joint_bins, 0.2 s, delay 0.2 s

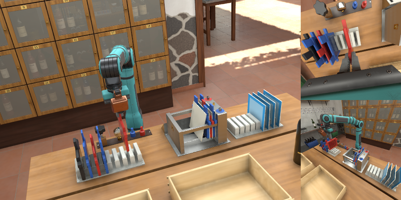R joints 3 -5 83 0 101 -15, 587 -29 1163, 0 0 -100, -20 98 0, 8. Base. Camera 1771 101 1829, -89 1 -46, 7 99 -12

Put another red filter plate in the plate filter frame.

112 126 123 128 135 144 0 128 128 128
